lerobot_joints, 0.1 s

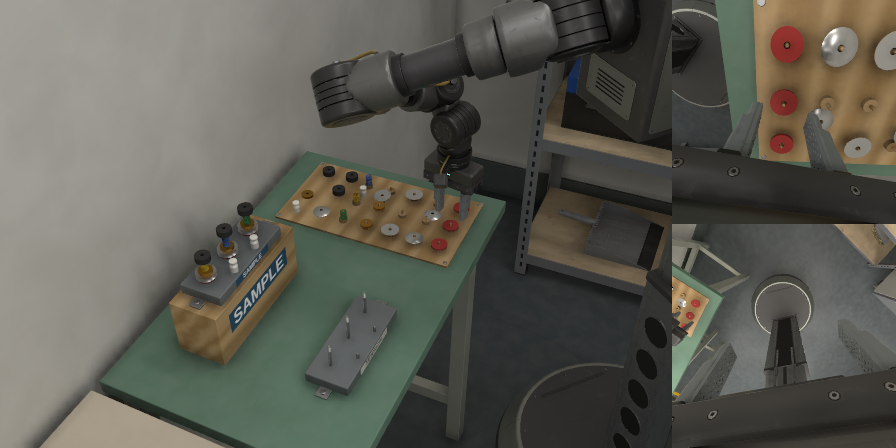R joints 132 15 -83 134 -70 40 -141, 305 -81 478, 0 0 -100, 0 -100 0, 110. L joints 53 59 -97 132 -71 -40 97, 263 338 54, 0 0 -100, 86 51 0, 46. Torso joints 896. Base. Camera -889 999 1125, 72 -26 -64, -37 -93 -5
{"right_j1.pos": 131.7, "right_j2.pos": 15.1, "right_j3.pos": -83.1, "right_j4.pos": 134.4, "right_j5.pos": -70.1, "right_j6.pos": 39.9, "right_j7.pos": -140.9, "right_grip.pos": 100, "left_j1.pos": 53.1, "left_j2.pos": 59.2, "left_j3.pos": -97.2, "left_j4.pos": 131.7, "left_j5.pos": -70.7, "left_j6.pos": -39.6, "left_j7.pos": 97.4, "left_grip.pos": 41, "t1.pos": 896.5, "forward.pos": 0.0, "left.pos": 0.0, "turn_left.pos": 0.0}

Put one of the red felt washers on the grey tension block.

{"right_j1.pos": 131.7, "right_j2.pos": 15.0, "right_j3.pos": -83.0, "right_j4.pos": 134.4, "right_j5.pos": -70.1, "right_j6.pos": 40.0, "right_j7.pos": -140.8, "right_grip.pos": 100, "left_j1.pos": 51.7, "left_j2.pos": 59.3, "left_j3.pos": -97.0, "left_j4.pos": 130.2, "left_j5.pos": -68.8, "left_j6.pos": -40.3, "left_j7.pos": 95.1, "left_grip.pos": 41, "t1.pos": 896.4, "forward.pos": 0.3, "left.pos": 0.0, "turn_left.pos": 0.0}
